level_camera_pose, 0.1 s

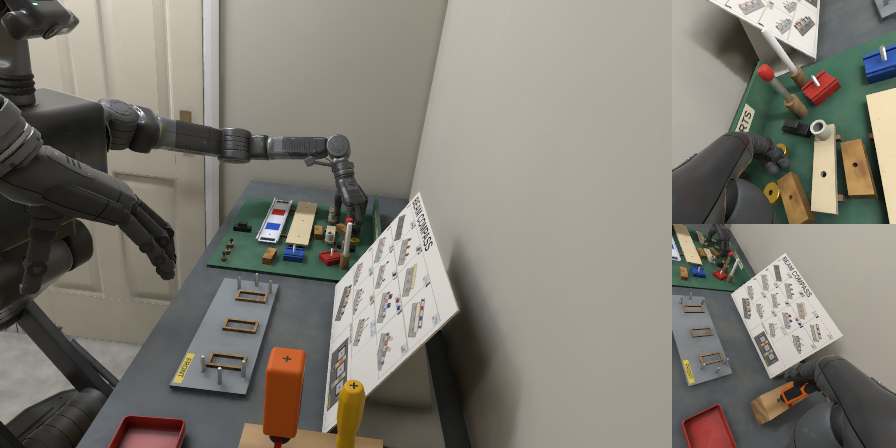R -213 266 395, 0 100 0, 84 0 54, 96, tips 15 -12 123, 21 106 124, 4 106 125, -13 107 122, -28 104 102. L 86 557 1172, 0 100 0, -48 0 88, 67, tips 15 -6 124, 24 -87 126, 6 -88 125, -10 -40 66, -21 -39 60. Base. Camera 593, 5 43 90, 99 -11 0
R447566349500600500584500554096t500500500i500500500m500500500r500500500l500500500 L522639543500600500452500588067t500500500i500500500m500500500r500500500l500500500 B500500500

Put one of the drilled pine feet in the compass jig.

L522641543500600500452500588067l500499500
